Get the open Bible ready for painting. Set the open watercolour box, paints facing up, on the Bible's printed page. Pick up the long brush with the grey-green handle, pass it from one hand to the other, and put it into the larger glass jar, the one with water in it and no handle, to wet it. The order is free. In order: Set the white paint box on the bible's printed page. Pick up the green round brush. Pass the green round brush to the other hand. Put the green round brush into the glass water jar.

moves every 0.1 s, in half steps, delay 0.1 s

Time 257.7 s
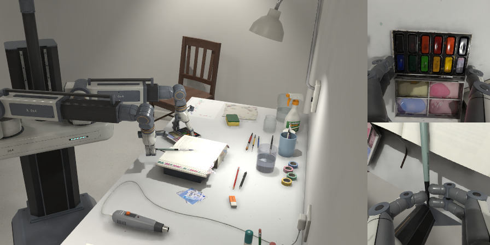C526 R472701601508591541503541409001t500489629i512508630m488507630e442648582 L508715670515598514565501424121t500573646i512434647m488434647e475655658

R498494500 L498498498
R498480500 L494494504
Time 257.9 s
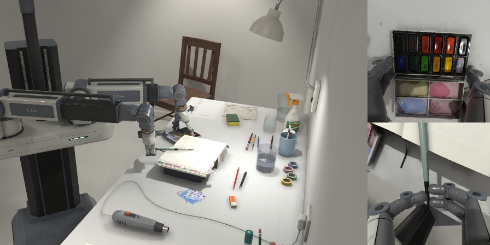C526 R472701601508591541503541409001t500489629i512507630m488507630e442648582 L508715670515598514565501424121t500573646i512434647m488434647e475655658

R500464498 L489486509
R500446496498496496500 L487470513
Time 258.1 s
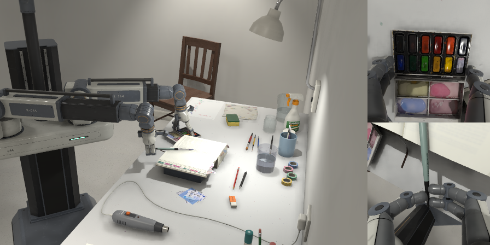C526 R472700602508591541503541409001t500489629i512507630m488507630e442647582 L508715670515598514564501424121t500573646i512435647m488435647e474654658

R500438494495490492500 L487454513
R503450490491482485500 L491438509
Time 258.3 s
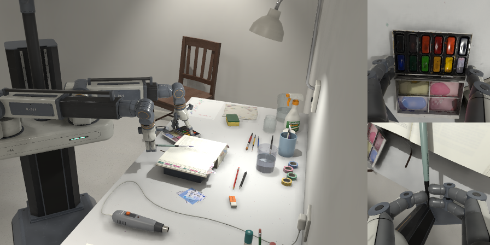C526 R472695601509591540504540408001t500489629i512507631m488507630e442642581 L507712671515598514565501424121t500573646i512435647m488435647e473652659

R505472486487476481500 L496426502
R505484482486474479500 L503422488500506500500
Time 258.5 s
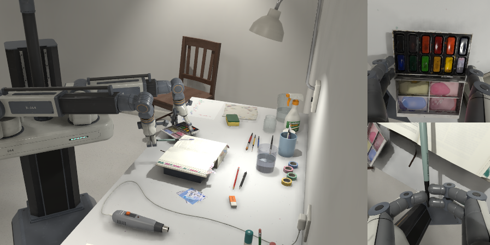C526 R473689600511592538512537408001t500489629i512507631m488507630e441637582 L506706673515598514565501424121t500573646i512435647m488435647e472648660

R505488482486474477500 L508426477500514500500
R505490482486472477500 L513448463500522500500
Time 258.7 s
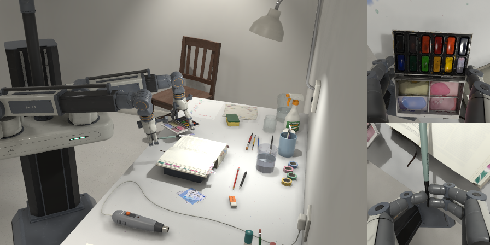C526 R474687598515593534524530408001t500489629i512507631m488507630e440635582 L506698671515598514563501423121t500573646i512435647m488435647e473641659

R505490482486472477500i500494497m500496499 L518470453500528500500
R507490483486472477500 L520486449500532500500
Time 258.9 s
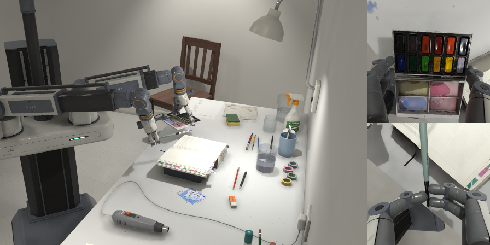C526 R474687596520593531536523409001t500489629i512507631m488507630e438634582 L508692668516598513557501418121t500573646i512435647m488435647e474637657

R505490482486474477500 L520492449500532500500
R505490482486474477500 L520496447500530500500
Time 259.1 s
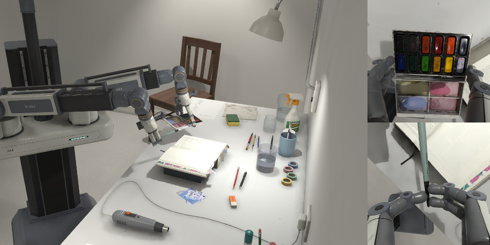C526 R476686594524593529547515413001t500489629i512507630m488507630e436634582 L510690662517598511547502412121t500573646i512435647m488435647e475635653

R505490482486472477500 L520496447500530500500
R505490482486472477500 L518496449500530500500
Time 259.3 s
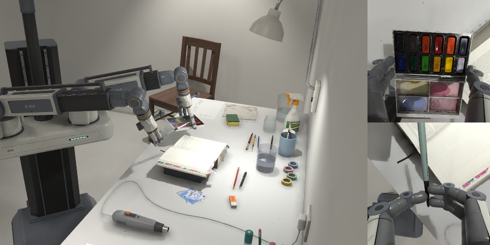C526 R476685592530592526556506417000t500489629i512506630m488507631e434634581 L513690656518598509536502407121t500573646i512435647m488435647e477635650

R505490484486474477500t500506497m500495497 L518496451500530500500
R505490484486474477500 L520496449498532498500
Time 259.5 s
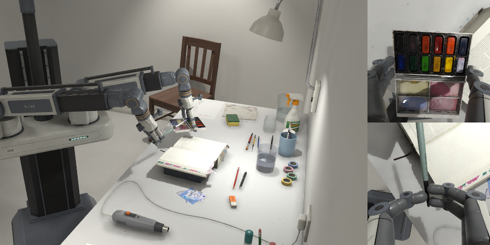C526 R477684590535590525565496424000t500489629i512506630m488507631e432634580 L515690651519598507525502403121t500573646i512435647m488435647e479635646

R505490482486472477500 L520494449498532498500
R506492480486472477500 L520494449500530500500
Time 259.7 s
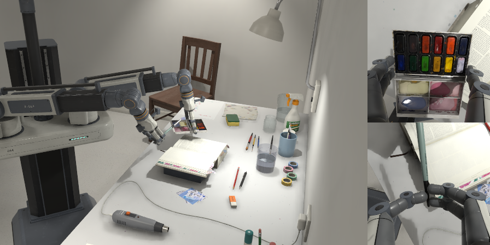C526 R478683589540588524571486431000t500489629i512506630m488507631e430634580 L517690645520598505513502401121t500573646i512435647m488435647e481635643

R505492482488474477500 L520496449500530500500
R505490482488474479500 L520496449498530500500
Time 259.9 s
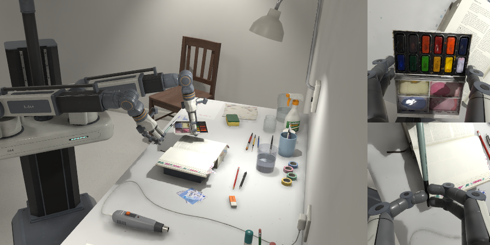C526 R479682586545586524577476440000t500489629i512506630m488507631e428635578 L520690640520598503502502400121t500573646i512435647m488435647e483635640

R505490482486474477500 L518494449498530500500
R505490482486472477500 L518494449500532500500
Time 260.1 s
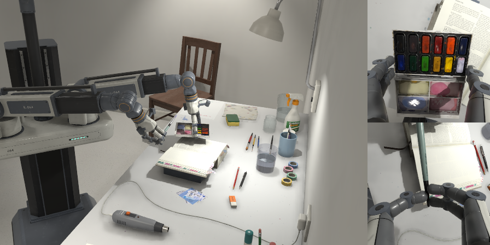C526 R480682585549583525580467449000t500489629i512506630m488507631e426635576 L522690634520598500490502400121t500573646i512435647m488435647e485635637

R503490482486472477500 L518496451500530500500
R506490480486474477500 L518498453500528500500
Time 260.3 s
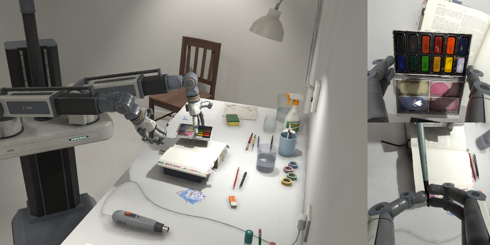C526 R481681583554580526581458460000t500489629i512506630m488507631e424636574 L525690629520598498478502402121t500573646i512435647m488435647e488634633

R505490482486474477500 L515502459498524500500
R505492484488476479500 L510518473498518498500t500490503i500511502
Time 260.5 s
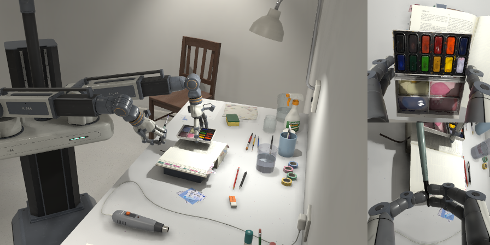C526 R482680581558577527581449471000t500489629i512506630m488507631e423637572 L527690623519598496468502405121t500573646i512435647m488435647e491634630

R503492486489480483500 L505530486500510498500
R501494488491484487500 L500528494
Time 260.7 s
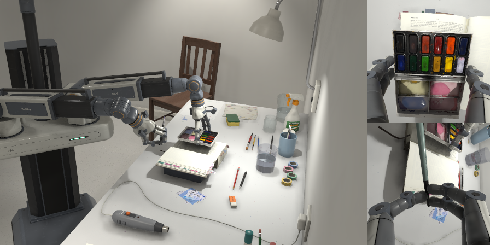C526 R483679579562573529579441481000t500489629i512506630m488507631e422638570 L528692620519598494461502408121t500574646i512435647m488435647e492636628

R501494492495488490500 L498518498
R500496496498494494500 L496508500
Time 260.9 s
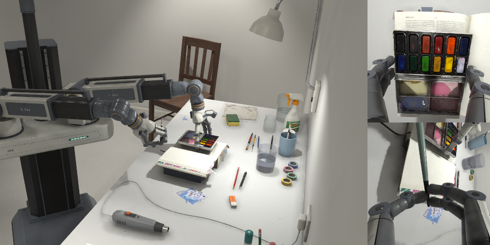C526 R484679578563571530577437488000t500489629i512506630m488507631e421639568 L529696619519598494460502408121t500574646i512436647m488436647e493639627

hold
R498496500500500500500 L498496502
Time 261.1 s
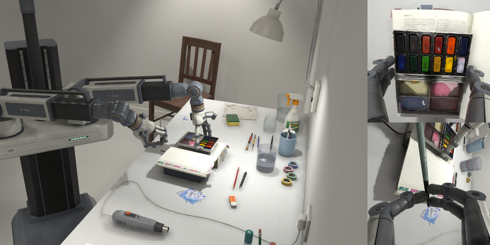C526 R484679577564570531575435491000t500489629i512506630m488507631e421640567 L529697619519598494460502408121t500574646i512436647m488436647e492640627

hold
hold
